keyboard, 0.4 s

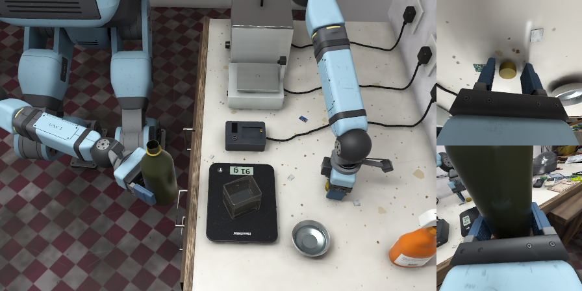R -131 859 511, 82 -6 -56, -56 0 -83, 70. L 299 934 554, 0 100 0, -21 0 -98, 50. Camera 1670, 0 81 59, 100 0 0

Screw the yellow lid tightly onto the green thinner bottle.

R> x6 L> a1 f1 w2
